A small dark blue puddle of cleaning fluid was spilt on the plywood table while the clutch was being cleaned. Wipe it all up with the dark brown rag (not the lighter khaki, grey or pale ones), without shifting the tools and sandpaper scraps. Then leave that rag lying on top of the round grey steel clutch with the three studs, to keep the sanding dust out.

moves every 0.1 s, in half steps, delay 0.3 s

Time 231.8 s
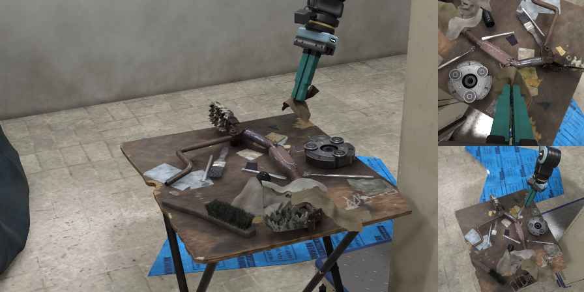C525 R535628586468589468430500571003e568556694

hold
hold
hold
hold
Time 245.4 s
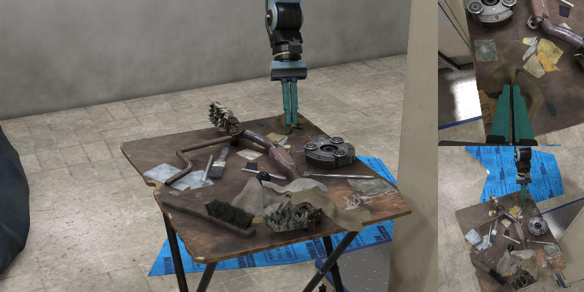C525 R534652608503585447400500496003e540517680

R486500511
R485500509
R485500509
R486500508
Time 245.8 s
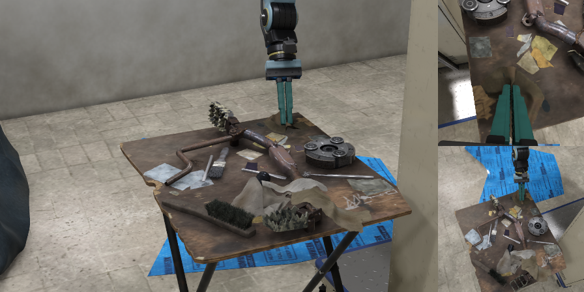C525 R531652609503584446400500496003e539516678

R489500509
R491500508
hold
hold
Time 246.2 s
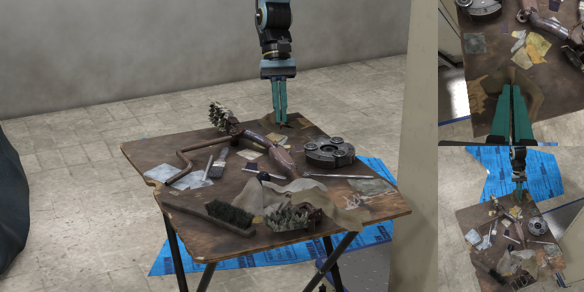C525 R529652611503584447400500496003e537514677

hold
hold
hold
hold
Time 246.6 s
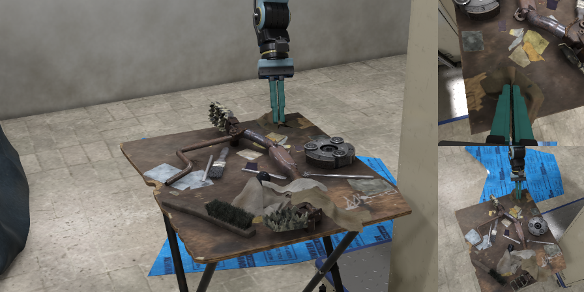C525 R528652612503584447400500496003e537514676

R500488500
R500474500
R501450497
R501432495
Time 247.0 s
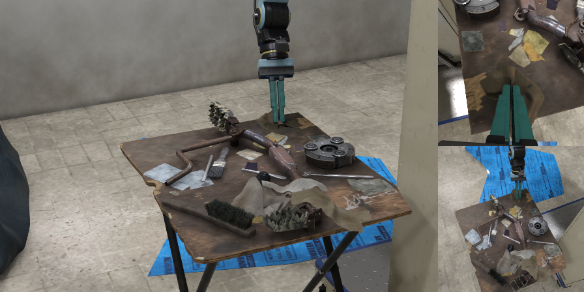C525 R528652612503585447400500496003e537513676

R508424482501504502500
R516430465503510501500
R526446443503520498500
R533464422503526498500
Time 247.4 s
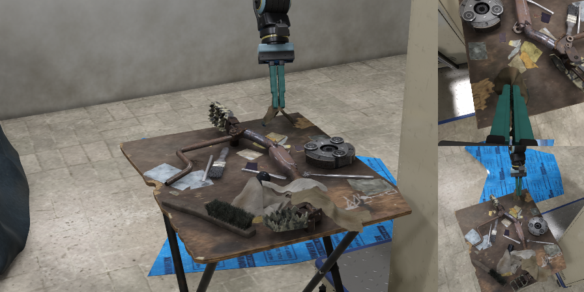C525 R528641611502585447400500496003e537504676

R534474420504528500500
R530480429504526500500
R521486448503518501500
R513490467501510502500
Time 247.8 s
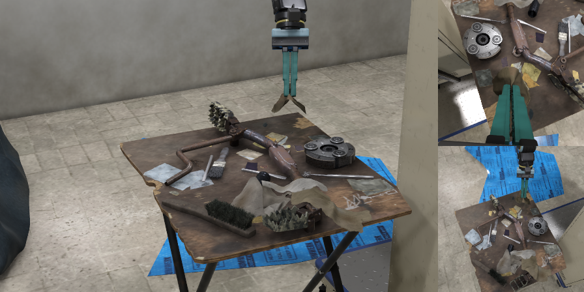C525 R534631597495586450401501511003e544503684

R505494485
R502498496500502500500
hold
hold
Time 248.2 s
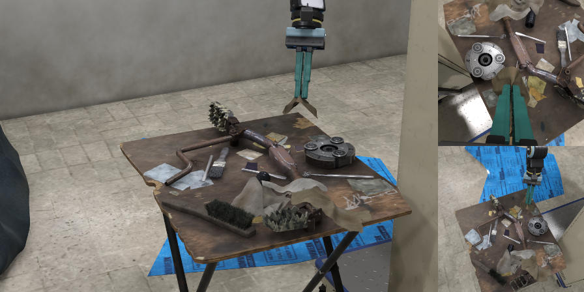C525 R538628588489587453403500523003e549517690

hold
hold
hold
hold
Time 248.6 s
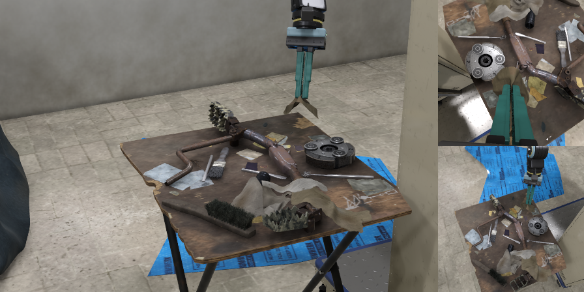C525 R538628588489587453403500523003e549518690

hold
hold
hold
hold
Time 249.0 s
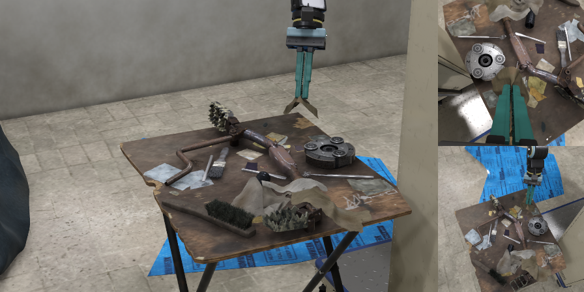C525 R538628588489587453403500523003e549518690

hold
hold
hold
hold
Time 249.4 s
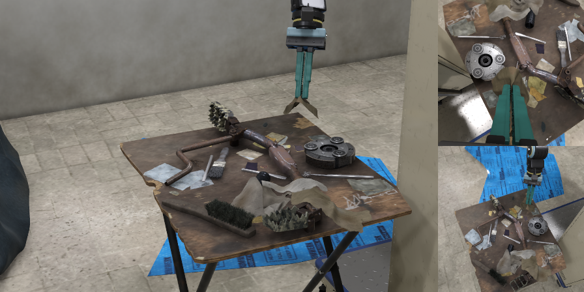C525 R538628588489587453403500523003e549518690

hold
hold
hold
hold
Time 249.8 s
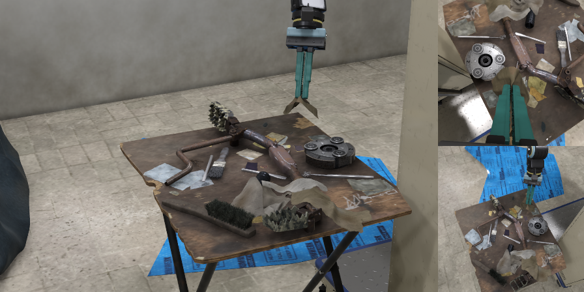C525 R538628588489587453403500523003e549518690

R500500504500496500500
R497502511497492499500
R493504520495484499500
R489506532493476500500
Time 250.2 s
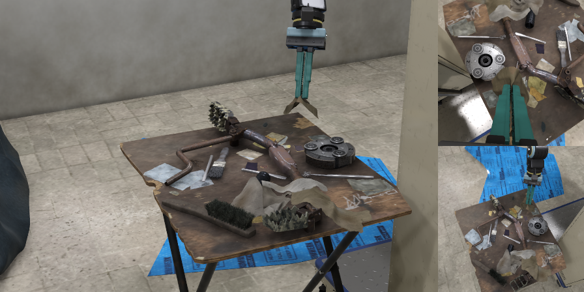C525 R538628588489587453403500523003e549518690

R485508541491472501500
R484508547491468501500
R485508549490466499500
R484508547490466499500e458458432
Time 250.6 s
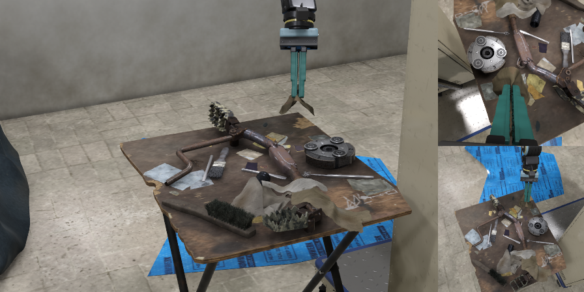C525 R536629593496585448400501509003e546509687

R486512543490466499500e469488451
R492518537490468499500e472506461
R493534527493478500500e477530477
R493550520e486544492
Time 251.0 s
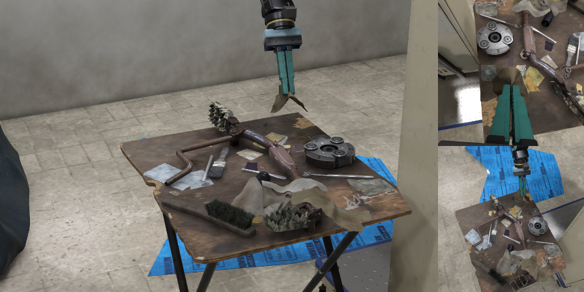C525 R532632605511581442402501482003e536496671

R497558511500498500500e491558501
R501556502e494556501
R500546500
R502538499
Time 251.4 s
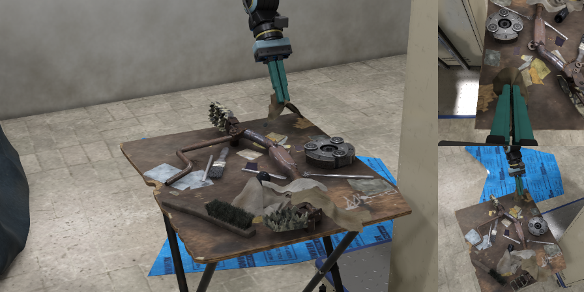C525 R530640609517578441404500472003e532501667

R500528500
R500522500
R503512501
R506502499
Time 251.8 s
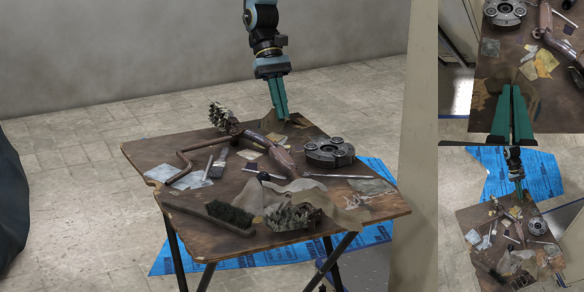C525 R530650609518578441404500472003e531512667

R511500498
R514500496
R514500496
R513500495
